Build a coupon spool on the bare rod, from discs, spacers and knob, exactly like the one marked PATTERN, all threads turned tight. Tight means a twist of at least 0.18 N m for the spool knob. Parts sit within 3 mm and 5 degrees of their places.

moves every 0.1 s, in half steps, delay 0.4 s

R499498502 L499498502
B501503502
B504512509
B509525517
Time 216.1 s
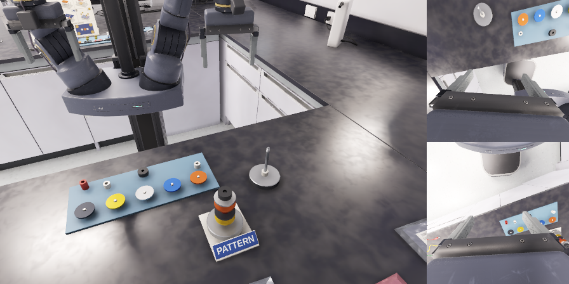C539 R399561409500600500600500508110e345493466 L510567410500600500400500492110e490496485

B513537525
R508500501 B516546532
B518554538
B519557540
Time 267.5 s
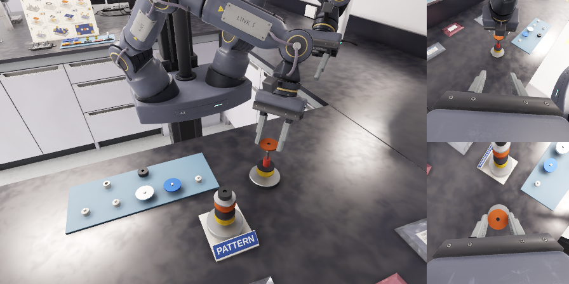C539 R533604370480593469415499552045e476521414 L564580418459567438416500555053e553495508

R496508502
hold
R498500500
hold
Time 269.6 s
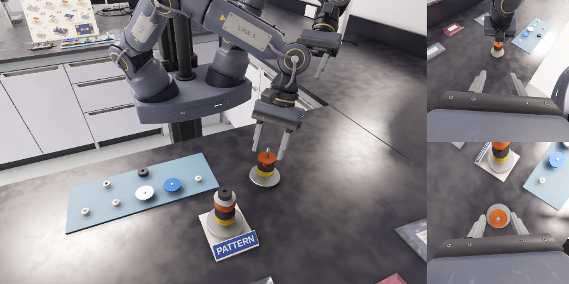C539 R533608370481593469415500552055e477523413 L564581418459567438416500555053e553495508

R370500494500506500489
R370500494500506500500
R369500492500506502496
R369502492500508502500
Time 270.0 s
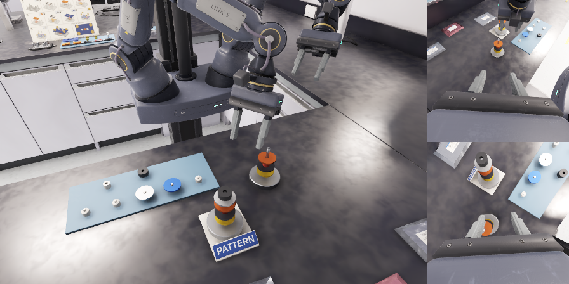C539 R515599369480593469416500555059e464513414 L564580418459567438417500555053e553495508

R374506494500506500497
R376514494500506500500
R380522494500506500497
R382530494500506500500
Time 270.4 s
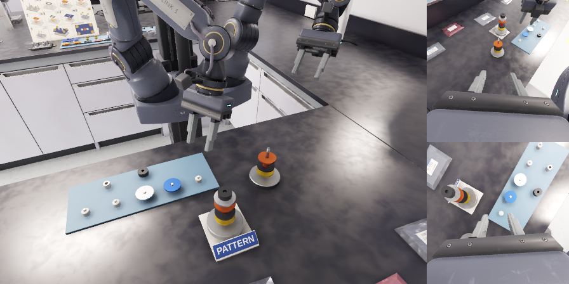C539 R487600367478593470419500558044e445504417 L564580418459567438417500555053e553495508

R390538495500506500497
R396546495500506502500
R396552495500504502497
R406550496500504500500
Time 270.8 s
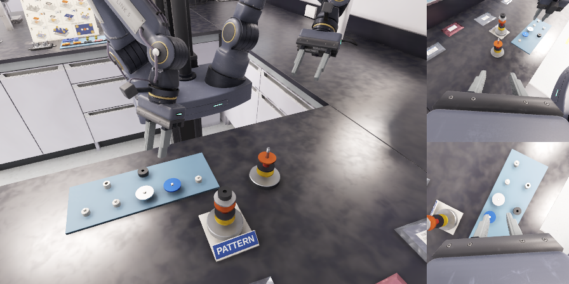C539 R461604365477593471421500562038e429500421 L564580418459567438417500555053e553495508

R418542498500504500500
R438532499
R462520500500502500500
R482508501
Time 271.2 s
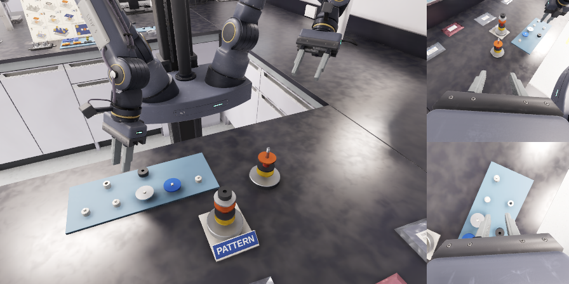C539 R438614364476593472424500565032e422500421 L564580418459567438416500555053e553495508

hold
hold
hold
hold
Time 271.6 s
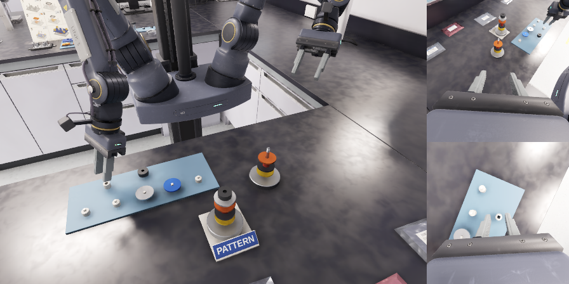C539 R426621363476593473425500566032e419502419 L564580418459567438416500555053e553495508

hold
R502498502
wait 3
R500518502
R500536502
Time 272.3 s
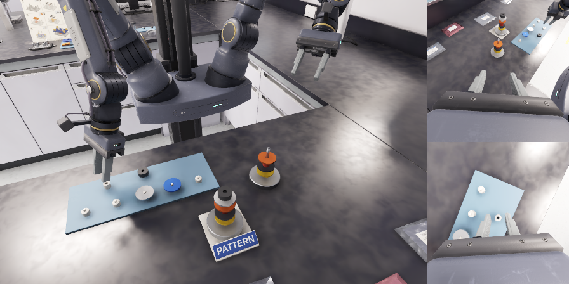C539 R426621363475593472425500566032e419502419 L564580418459567438416500555053e553495508

R500542502
R500534504
R500520504
hold
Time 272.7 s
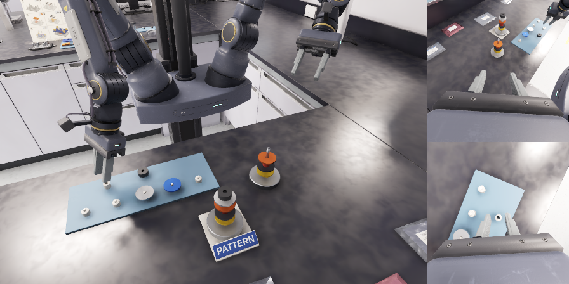C539 R427622363475593472425500566032e419503418 L564580418459567438416500555053e553495508

hold
R498498502500500500477
hold
hold
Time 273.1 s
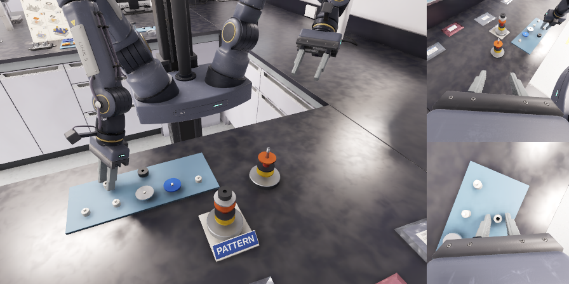C539 R427630364475593473425500566032e423506412 L564580418459567438416500555053e553495508

R500498500
hold
hold
hold
hold
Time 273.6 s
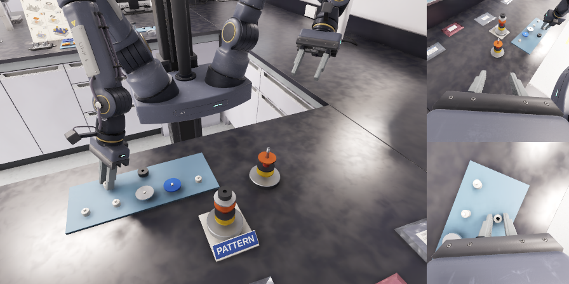C539 R427630364475593473425500566017e423506412 L564580418459567438416500555053e553495508

R500480502
R502460502
R512444503
R530434505500498500500
R564428505500496500500
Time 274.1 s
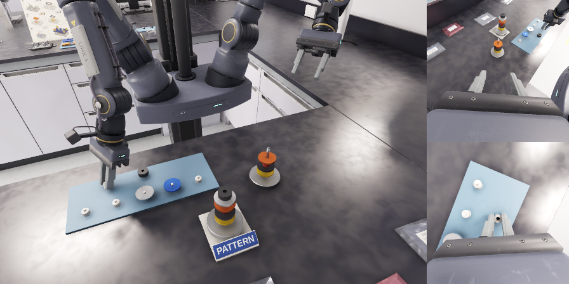C539 R427629363475593473425500566016e423506412 L564580418459567438416500555053e553495508

R596426505500496500500
R610430507500496500500
R615434509500494500500
R617446508500494500500
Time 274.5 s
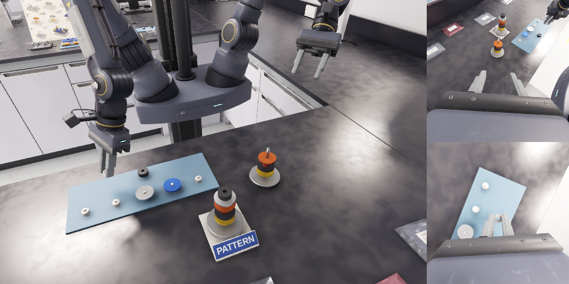C539 R432617364476593472425500566016e419502420 L564580418459567438416500555053e553495508

R623456508500494500500
R625472510500492500500
R629484510500492500500
R631494510500492498500
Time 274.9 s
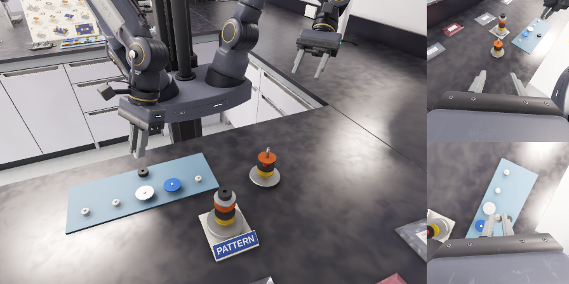C539 R456602365477593471422500563016e423499424 L564580418459567438416500555053e553495508

R631500508498492498500
R631500510498492500500
R629500510500492500500
R619506508500494498500
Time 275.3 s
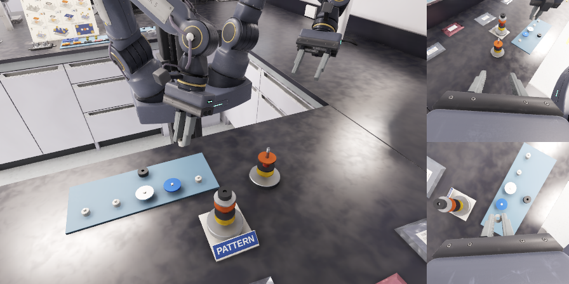C539 R484597367478593471419499558016e437501420 L564580418459567438416500555053e553495508

R606512507500496498500
R584514506
R566514505
R546512504
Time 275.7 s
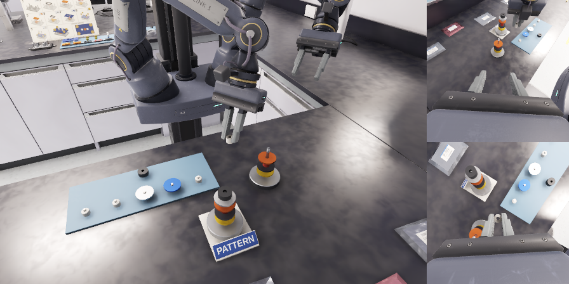C539 R513597369479593469416499554016e456508415 L564580418459567438416500555053e553495508

R530508503
R514504501
hold
hold
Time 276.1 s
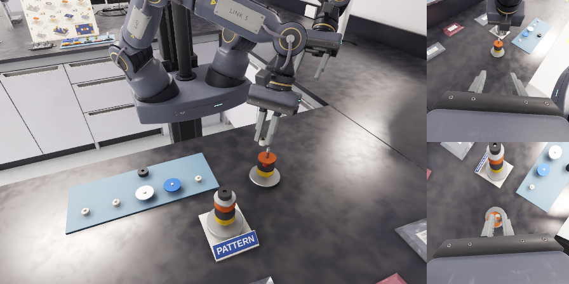C539 R531600370480593469415499553016e472518414 L564581418459567438416500555053e553495508

hold
hold
hold
R494498500
hold
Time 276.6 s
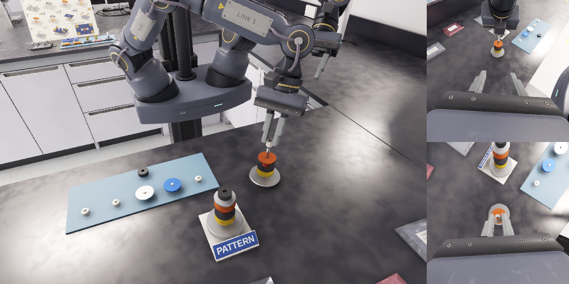C539 R534601370480593469415500553016e476521414 L564580418459567438416500555053e553495508

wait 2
R498500502
R498504502
R498508502
R498510502
R498510502
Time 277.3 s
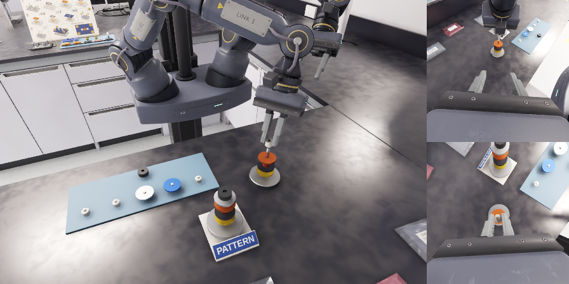C539 R533601370480593469415500553016e475520414 L564580418459567438416500555053e553495508

R498510500
R496508500
hold
hold
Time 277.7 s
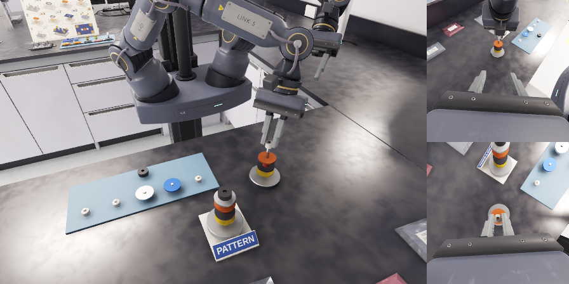C539 R533603370480593469415500553016e476521414 L564580418459567438416500555053e553495508

hold
R498514502
R498528502
R498530500
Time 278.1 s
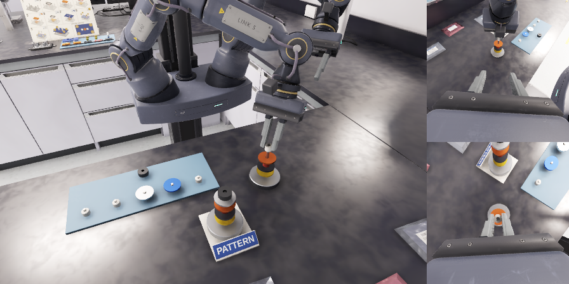C539 R533605370480593469415500553016e476522414 L564580418459567438416500555053e553495508

R498524500500498500510
R498514502
hold
hold
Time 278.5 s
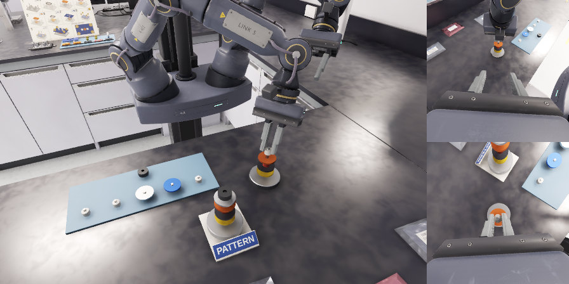C539 R533609370480593469415500553016e477523413 L564580418459567438416500555053e553495508

hold
R496498500
hold
hold
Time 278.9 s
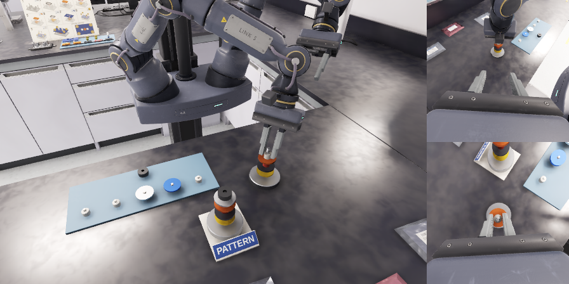C539 R533611370480593469415499552026e478524413 L564580418459567438416500555053e553495508

hold
R498478500500500500503
R494456500500500500507
R474444497
R448444492500502500512
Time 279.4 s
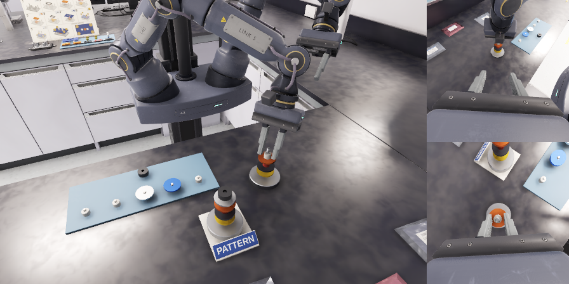C539 R533611370480593469415499552026e478524413 L564580418459567438416500555053e553495508

R413464484
R387488479500500500505
R375504478
R377508478500500500504
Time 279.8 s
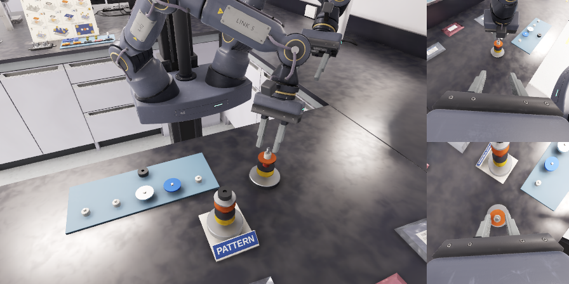C539 R531604370480593469415500552033e474520414 L564581418459567438416500555053e553495508

R377514476
R385522479500500500504
R391532481
R393538481500500500504
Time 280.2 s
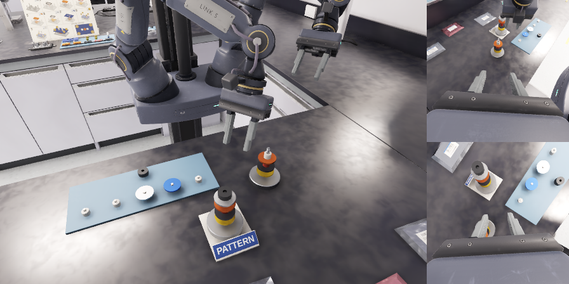C539 R510600366480593469415500552043e458510413 L564580418459567438417500555053e553495508

R395544481
R401548483500500500503
R407548482
R421540486
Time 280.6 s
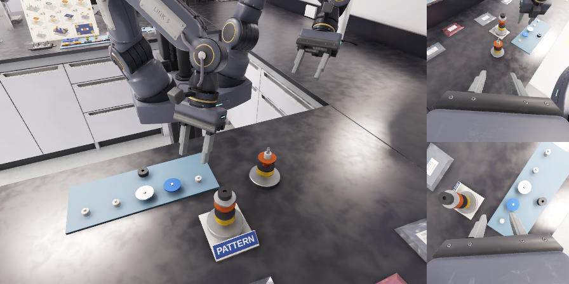C539 R485605361481593468415500552051e442505414 L564580418459567438417500555053e553495508

R441530491
R462518496
R482506497
R494502500
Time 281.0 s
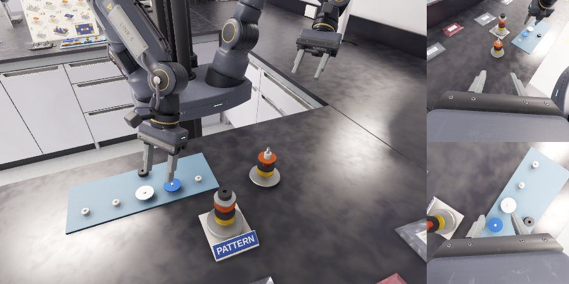C539 R463615356481593469415500552058e433506412 L564580418459567438416500555053e553495508

hold
R500498502
hold
hold
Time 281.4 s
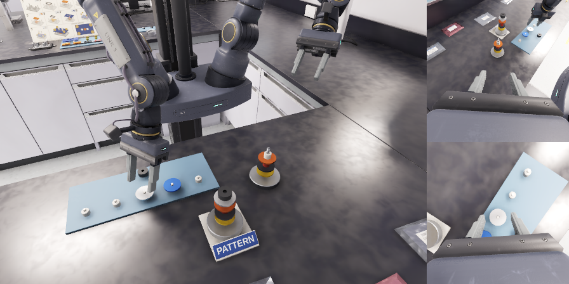C539 R454620355481593469415500552058e430507411 L564580418459567438416500555053e553495508

hold
R502498502
hold
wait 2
R498518500
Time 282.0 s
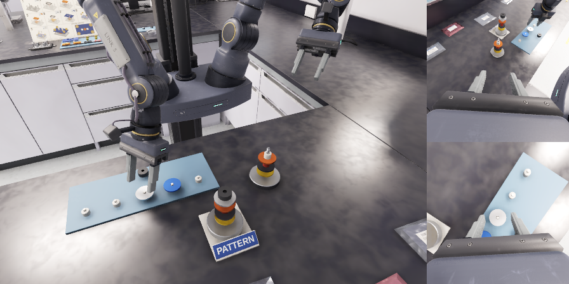C539 R454620355481593469415500552058e430507411 L564580418459567438416500555053e553495508

R498536500
R498540500
R500534502
R500520502
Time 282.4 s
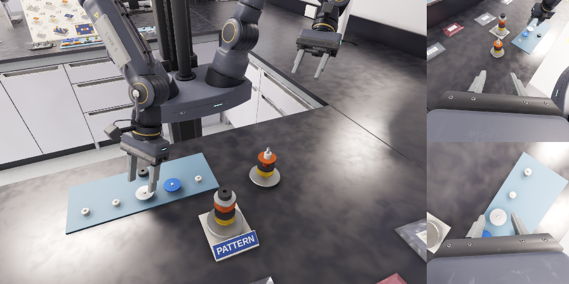C539 R454620355481593468415500552058e430507411 L564580418459567438416500555053e553495508

hold
hold
R498498502500500500478
hold
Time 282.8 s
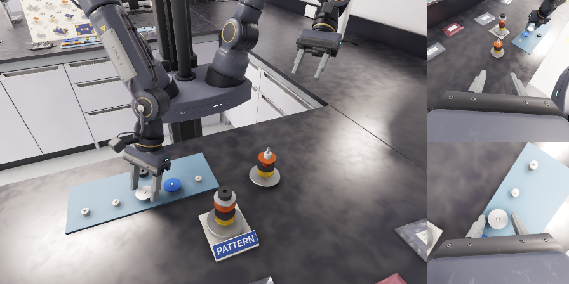C539 R454629354481593469415500552058e434510407 L564580418459567438416500555053e553495508

hold
hold
hold
hold
hold
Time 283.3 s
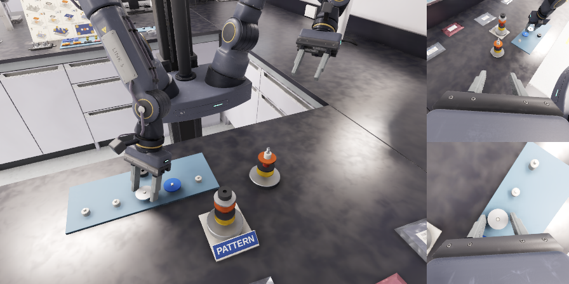C539 R454629354481593469415500552047e434511406 L564580418459567438416500555053e553495508

hold
R498480500
R502460502
R514444505
R534434508
R567430513
R597434519
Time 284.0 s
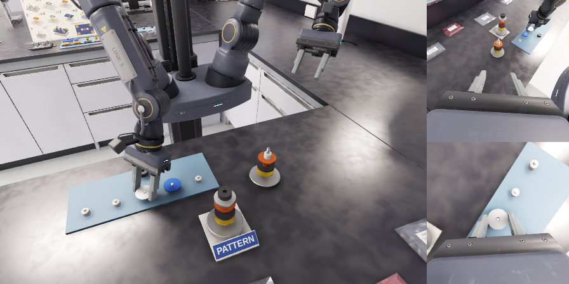C539 R454627354480593469415500552045e434510407 L564580418459567438416500555053e553495508

R613436525
R619440524
R619452524
R625464526
